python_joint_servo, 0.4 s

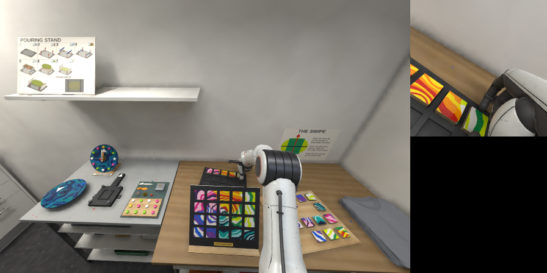R joints 8 42 87 -16 20 9, 783 -88 23, -6 -1 -100, 98 -21 -6, 28, tips 23 32 155, 24 101 157, 9 62 98, -14 60 85, -31 56 77. Torso joints 500. Base. Camera 33 158 792, 87 2 -50, 3 -100 0
arm.servo_j([0.131, 0.739, 1.527, -0.286, 0.341, 0.156])
arm.gripper.move(0.028)
arm.move_thumb(0.023, 0.032, 0.155)
arm.move_index(0.024, 0.101, 0.157)
arm.move_middle(0.009, 0.062, 0.098)
arm.move_ring(-0.014, 0.060, 0.085)
arm.move_little(-0.031, 0.056, 0.077)
torso.move(0.500)
base.move(0.000, 0.000, 0.000)

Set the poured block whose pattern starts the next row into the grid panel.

arm.servo_j([0.140, 0.709, 1.536, -0.264, 0.363, 0.116])
arm.move_thumb(0.023, 0.032, 0.154)
arm.move_index(0.023, 0.101, 0.156)
arm.move_middle(0.009, 0.062, 0.106)
arm.move_ring(-0.014, 0.056, 0.093)
arm.move_little(-0.030, 0.057, 0.081)
